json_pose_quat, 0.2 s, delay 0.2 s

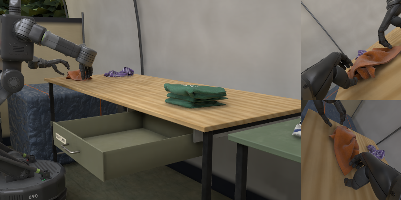R 450 50 807, 4 5 -100, 56 83 7, 45, tips 15 17 124, 21 77 126, 4 77 125, -13 78 121, -27 80 109. L 400 271 837, 70 -12 -71, -70 11 -71, 40, tips 15 -19 124, 21 -74 125, 4 -75 125, -13 -75 122, -27 -77 109. Base. Camera -415 -2104 1062, 53 83 -18, 84 -54 0
{"right": {"position": [0.450, 0.050, 0.807], "rotation": [0.011, 0.293, 0.956, 0.032], "gripper": 0.045, "thumb": [0.015, 0.017, 0.124], "index": [0.021, 0.077, 0.126], "middle": [0.004, 0.077, 0.125], "ring": [-0.013, 0.078, 0.121], "little": [-0.027, 0.080, 0.109]}, "left": {"position": [0.400, 0.271, 0.837], "rotation": [0.246, -0.599, 0.704, -0.292], "gripper": 0.040, "thumb": [0.015, -0.019, 0.124], "index": [0.021, -0.074, 0.125], "middle": [0.004, -0.075, 0.125], "ring": [-0.013, -0.075, 0.122], "little": [-0.027, -0.077, 0.109]}, "base": [0.000, 0.000, 0.000]}

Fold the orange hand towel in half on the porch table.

{"right": {"ring": [-0.013, 0.077, 0.121], "little": [-0.028, 0.080, 0.110]}, "left": {"position": [0.416, 0.269, 0.837], "ring": [-0.013, -0.076, 0.122]}}
